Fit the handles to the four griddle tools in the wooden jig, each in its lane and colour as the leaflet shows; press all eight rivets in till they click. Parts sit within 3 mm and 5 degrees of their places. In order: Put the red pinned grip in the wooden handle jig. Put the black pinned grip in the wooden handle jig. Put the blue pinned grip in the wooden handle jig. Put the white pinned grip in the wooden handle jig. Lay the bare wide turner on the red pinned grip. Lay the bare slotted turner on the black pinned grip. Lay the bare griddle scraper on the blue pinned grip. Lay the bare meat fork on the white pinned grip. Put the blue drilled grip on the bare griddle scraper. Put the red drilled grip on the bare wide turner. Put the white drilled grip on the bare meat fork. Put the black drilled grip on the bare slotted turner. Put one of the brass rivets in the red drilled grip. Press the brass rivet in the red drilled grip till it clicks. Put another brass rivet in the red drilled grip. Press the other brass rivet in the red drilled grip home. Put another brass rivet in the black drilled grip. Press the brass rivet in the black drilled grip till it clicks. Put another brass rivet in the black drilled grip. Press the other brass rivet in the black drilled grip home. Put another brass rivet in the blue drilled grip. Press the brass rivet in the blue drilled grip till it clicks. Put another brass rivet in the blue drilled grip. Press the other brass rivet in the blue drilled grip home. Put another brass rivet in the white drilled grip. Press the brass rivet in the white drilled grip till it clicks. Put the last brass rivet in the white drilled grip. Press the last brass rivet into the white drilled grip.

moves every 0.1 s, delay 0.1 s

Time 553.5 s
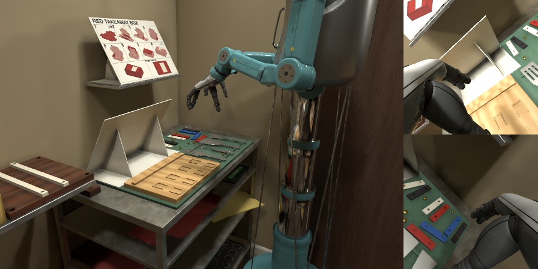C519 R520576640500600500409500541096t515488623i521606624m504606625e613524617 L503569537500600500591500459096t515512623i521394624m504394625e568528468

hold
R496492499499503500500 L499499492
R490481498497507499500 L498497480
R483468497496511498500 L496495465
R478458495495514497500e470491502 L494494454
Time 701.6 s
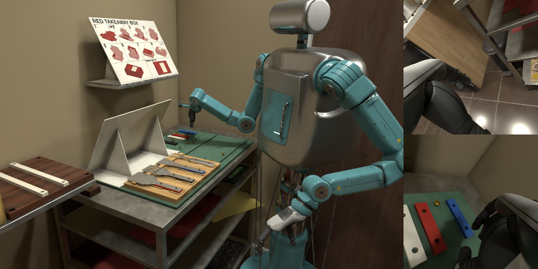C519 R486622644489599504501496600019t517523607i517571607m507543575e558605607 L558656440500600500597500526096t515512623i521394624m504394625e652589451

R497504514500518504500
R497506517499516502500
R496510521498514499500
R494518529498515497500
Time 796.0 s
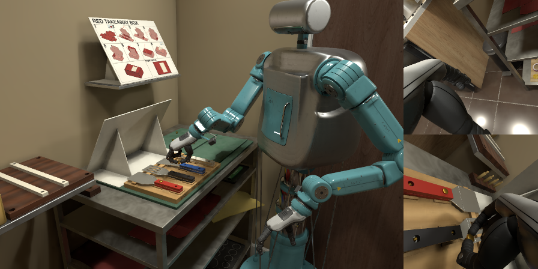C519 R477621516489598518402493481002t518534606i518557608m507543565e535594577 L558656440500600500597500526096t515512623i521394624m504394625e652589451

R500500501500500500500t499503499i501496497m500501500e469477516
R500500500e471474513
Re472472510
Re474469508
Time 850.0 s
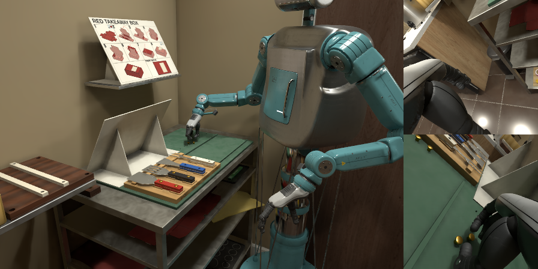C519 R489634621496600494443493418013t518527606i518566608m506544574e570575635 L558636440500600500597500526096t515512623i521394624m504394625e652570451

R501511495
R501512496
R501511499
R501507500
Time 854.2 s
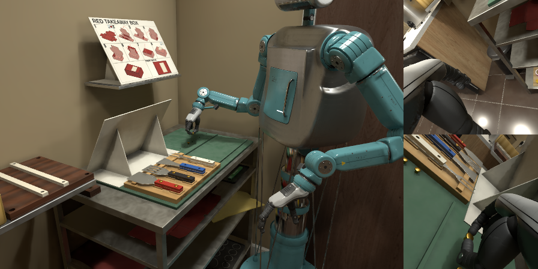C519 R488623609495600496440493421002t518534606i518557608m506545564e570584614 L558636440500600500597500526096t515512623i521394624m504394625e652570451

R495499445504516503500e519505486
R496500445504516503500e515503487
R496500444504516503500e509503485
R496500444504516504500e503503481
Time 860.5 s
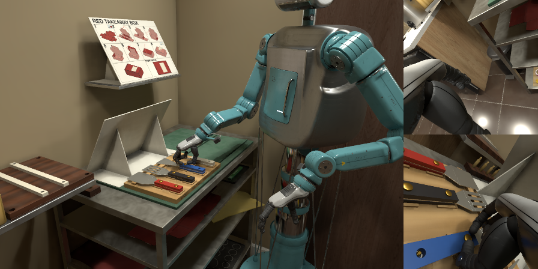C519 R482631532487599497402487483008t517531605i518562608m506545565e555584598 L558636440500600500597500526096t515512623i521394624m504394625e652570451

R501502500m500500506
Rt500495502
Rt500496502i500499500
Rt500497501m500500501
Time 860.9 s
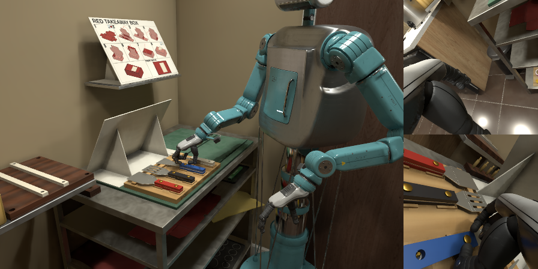C519 R482630532487599497402487483013t517527605i517566608m506544573e555584598 L558636440500600500597500526096t515512623i521394624m504394625e652570451

Rt501497501
Rt501498501
Rt501498502
hold
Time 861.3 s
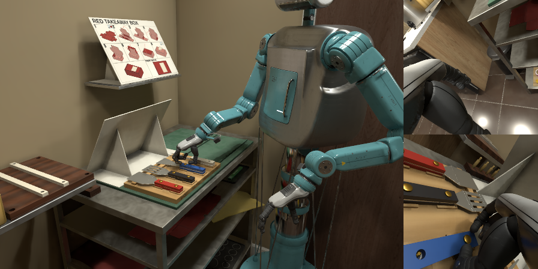C519 R482630532487599497402487483014t517525606i517565608m506543574e555584598 L558636440500600500597500526096t515512623i521394624m504394625e652570451

Rt501499502
R500501500501500498500
R498495500502500492500
R498490499503500488500e481493494
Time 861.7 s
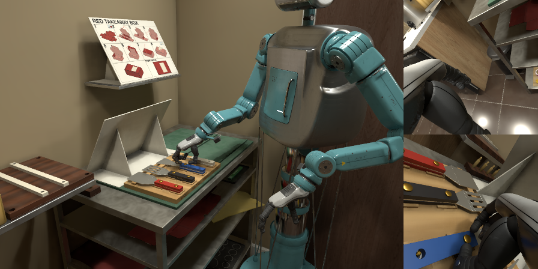C519 R482630532489599497402488482013t518526606i517565608m506543574e555584598 L558636440500600500597500526096t515512623i521394624m504394625e652570451

R498491499502500492500t500501500
R499497500501500497500t499503499
Rt499504499
Rt500504499i501496499
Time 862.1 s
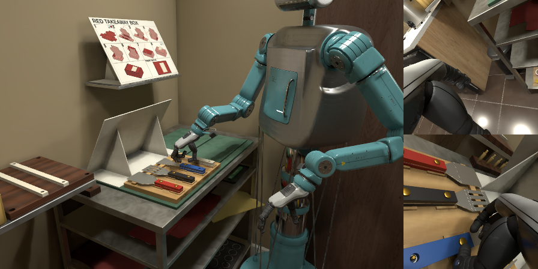C519 R482628532500600500402500482013t518526607i517565608m506543574e550582596 L558636440500600500597500526096t515512623i521394624m504394625e652570451

Rt500505500i501495500
Ri500495500
Rt500503500i500495500
Rt500502500i500495500
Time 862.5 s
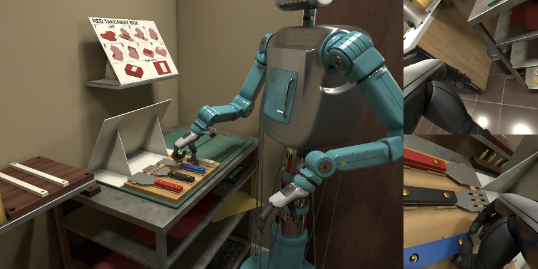C519 R482628532500600500402500482006t518531607i518561608m506543574e550582596 L558636440500600500597500526096t515512623i521394624m504394625e652570451

Rt500502500i501495500
Rt500503500i501495500
Rt500503500i501495500
Rt500504500
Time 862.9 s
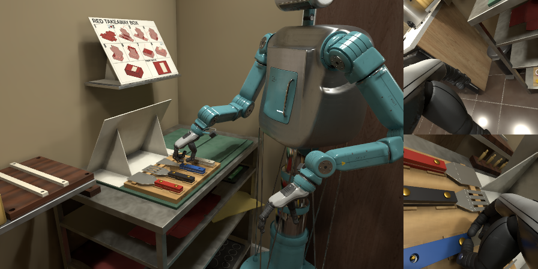C519 R482628532500600500402500482001t517534607i519556608m506543574e550582596 L558636440500600500597500526096t515512623i521394624m504394625e652570451

hold
R501501500t500503499i500499499
R503505500t500504499
R504508500t500504500
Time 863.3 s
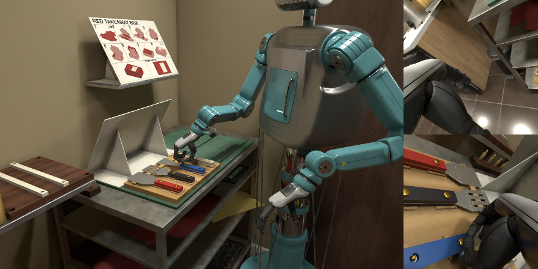C519 R482628532500600500402500482000t518538607i519552608m506544574e550582596 L558636440500600500597500526096t515512623i521394624m504394625e652570451

R503508500t500504500i500499500
R501506500t500501499i500498499e496498504
R501508500t501504497i501494497m500500498e493497506
R501509501t502509494i502489494m500500497e495498504
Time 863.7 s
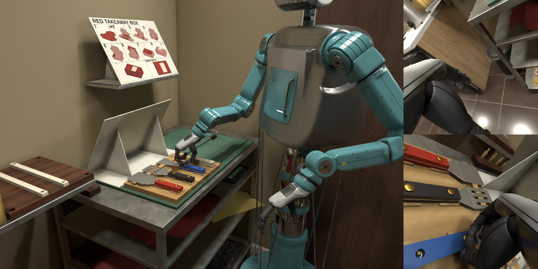C519 R483630532499600500402499482000t517540606i519552608m506544574e550582597 L559636440500600500597500526096t515512623i521394624m504394625e652570451

Rt503513492i503487492m500500497
Rt502513493m500500497
Rm500500497
Rm500500497
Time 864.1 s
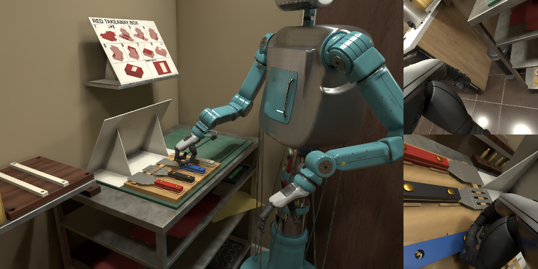C519 R483630532499600499402499482000t517541605i519551606m507544570e548581598 L559636440500600500597500526096t515512623i521394624m504394625e652570451

Rm500500497
Rm500500497
R502504502m500500497
R502492506m500500497
R502480515t502512493i502489493
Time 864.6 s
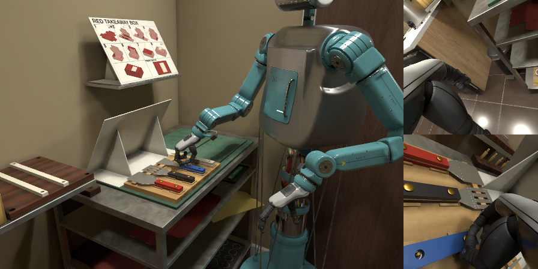C519 R483630532499600499402499482000t517541605i519551606m507544566e548581598 L559636440500600500597500526096t515512623i521394624m504394625e652570451

R500475530t501505497i501497496m500500502
R500481545500500501500t500493500i499509500m500500507
R499491553t500488500i498516501m500500509
R500498555500500501500t500488501m499500507e511488550
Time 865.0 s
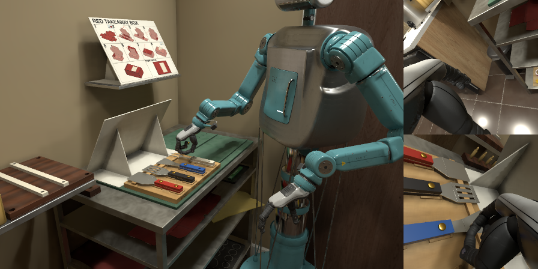C519 R483622544499600500402499482000t518540605i520552606m507544567e550580609 L558636440500600500597500526096t515512623i521394624m504394625e652570451

R500500556500500502500t500491501
R500500549t500496501i499503500
R500500528m500500501
R500500508500500500500
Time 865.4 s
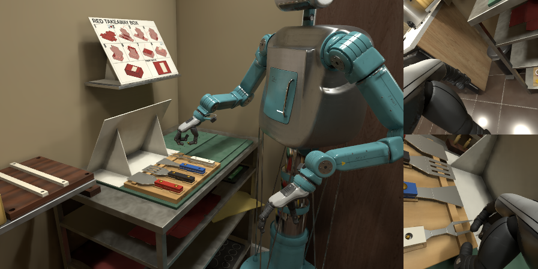C519 R483621567497600500402497482012t517528606i518566608m506544574e555574629 L558636440500600500597500526096t515512623i521394624m504394625e652570451

R499500500
hold
hold
hold
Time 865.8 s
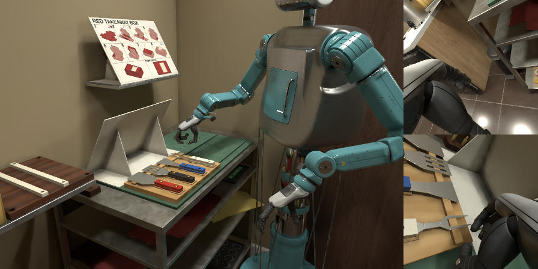C519 R483621570497600500402497482013t518527606i517567608m506543574e555573631 L558636440500600500597500526096t515512623i521394624m504394625e652570451

Re506506494
Re516514485
Re521519477
Re523519473
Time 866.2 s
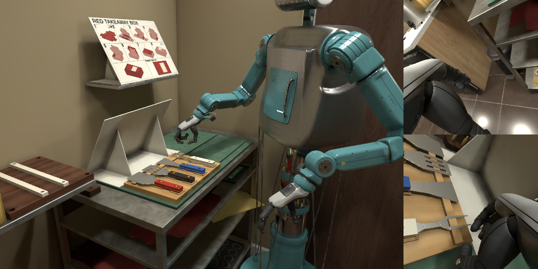C519 R483621570497600500402497482013t518527606i517567608m506543574e558576628 L558636440500600500597500526096t515512623i521394624m504394625e652570451

Re522518470
Re521516468
Re519514465
Re517511464
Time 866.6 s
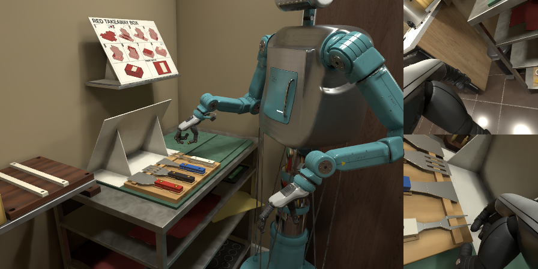C519 R483621570497600499402497482013t518527606i517567608m506543574e567584615 L558636440500600500597500526096t515512623i521394624m504394625e652570451

Re512507474
hold
hold
R500500500
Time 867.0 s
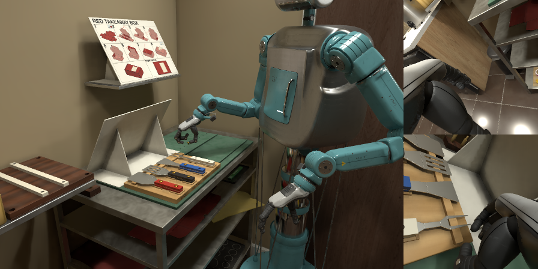C519 R483621570497600500402497482013t518527606i517567608m506543574e572587605 L558636440500600500597500526096t515512623i521394624m504394625e652570451

hold
R500500503
R500500523
R500500545499500501500
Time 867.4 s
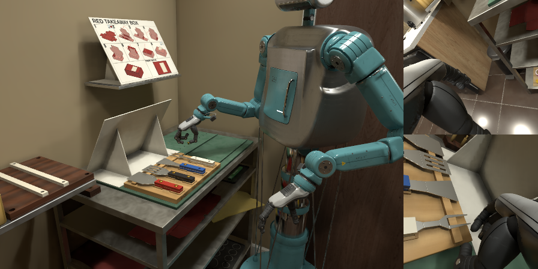C519 R483621571497600500402497482013t518527606i517567608m506543574e572587605 L558636440500600500597500526096t515512623i521394624m504394625e652570451

R500500556499500502500
R500501557500500502500
R500505556500500502500
R500510554
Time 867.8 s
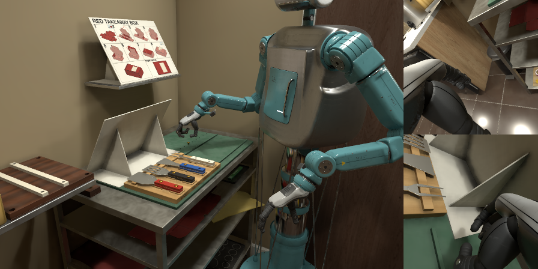C519 R482622594494600499402494482013t518527606i517567608m506543574e576583620 L558636440500600500597500526096t515512623i521394624m504394625e652570451

R500520551500500501500
R500527546
R500526536
R499520526
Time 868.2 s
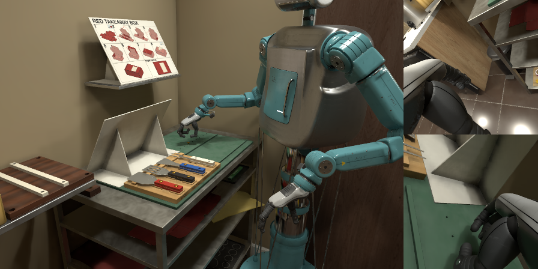C519 R482631615493600499402493482013t518527606i517567608m506543574e580577632 L558636440500600500597500526096t515512623i521394624m504394625e652570451

R500511514
hold
hold
hold
hold
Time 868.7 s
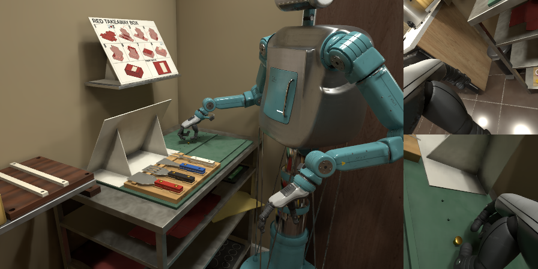C519 R482634620493600499402493482013t518527606i517567608m506543574e579575635 L558636440500600500597500526096t515512623i521394624m504394625e652570451

R500505497500500501500
R500510495
R500512496
R500510498
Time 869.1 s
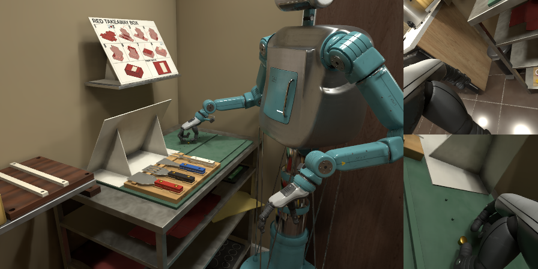C519 R482637619492600499402492482013t518527606i517567608m506543574e579576634 L558636440500600500597500526096t515512623i521394624m504394625e652570451

R500506499
hold
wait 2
R501501501
R501502501t500503500i500497500
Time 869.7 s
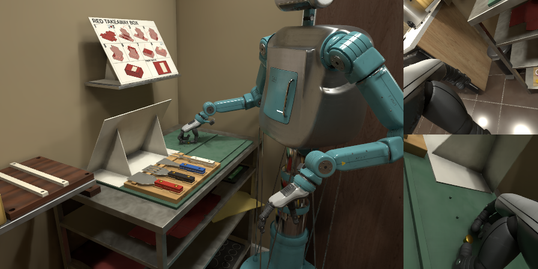C519 R482639619492600499402492482013t518527606i517567608m506543574e579577633 L558636440500600500597500526096t515512623i521394624m504394625e652570451

Rt500505500i501495500
hold
Ri501495500
Ri500495500
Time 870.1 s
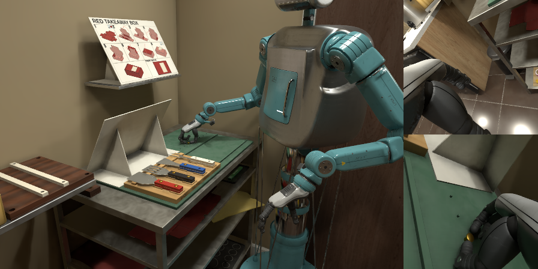C519 R482640619492600499402492482007t518531606i518563608m506543574e579577633 L558636440500600500597500526096t515512623i521394624m504394625e652570451

Rt500501500i500495500
Rt500502500i500495500
Ri500500499
Rt500501499i500498499m500500499
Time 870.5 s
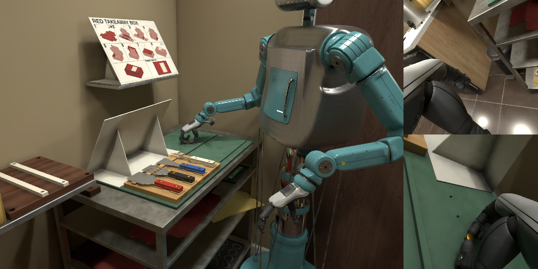C519 R482640619492600499402492482003t517533607i518558608m506543574e579577633 L558636440500600500597500526096t515512623i521394624m504394625e652570451

Rt501502498i501497498m500500497
hold
Rt501503499i501496499m500500497
Rt500503499m500500497
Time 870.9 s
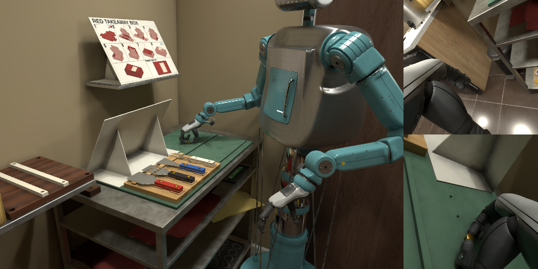C519 R482640619492600499402492482002t518533606i519558608m506544573e579577633 L558636440500600500597500526096t515512623i521394624m504394625e652570451

Rm500500497
Ri500496498m500500497
Rm500500497e501502496
Re502508486
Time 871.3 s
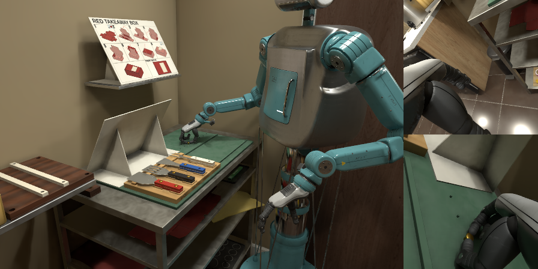C519 R482640619492600499402492482002t518534606i519557608m506544569e579577633 L558636440500600500597500526096t515512623i521394624m504394625e652570451

Rm500500497e503513476
Re502515470
Re500514467
Re497513466
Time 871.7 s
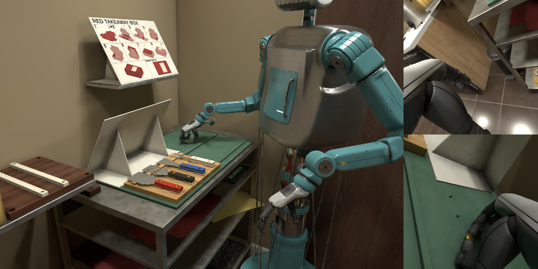C519 R482640619492600498402492482002t518534606i518557608m506544565e580581624 L558636440500600500597500526096t515512623i521394624m504394625e652570451

Re496510470
hold
hold
hold
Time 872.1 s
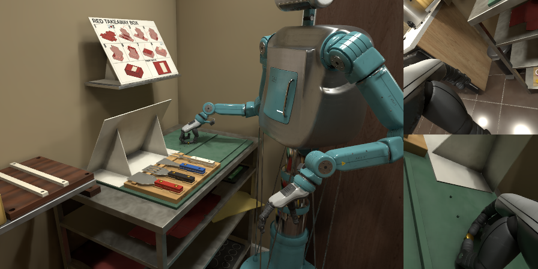C519 R482640619492600498402492482002t518534606i518557608m506544565e579585613 L558636440500600500597500526096t515512623i521394624m504394625e652570451

R500495499
R501488498
R501476493e505498506
R502467487e506498507
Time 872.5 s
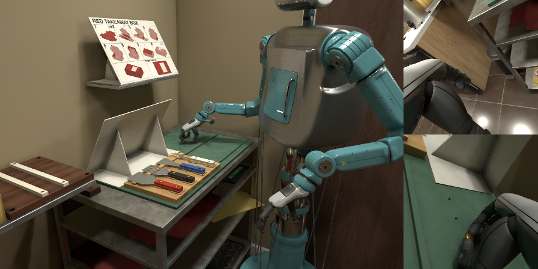C519 R483637619492600499402492482002t518534606i518557608m506544565e579585613 L558636440500600500597500526096t515512623i521394624m504394625e652570451

R503464477e506500500
R505467467502500500500e506500499
R506480457503500500500e506501497
R507492450504500501500e505501497
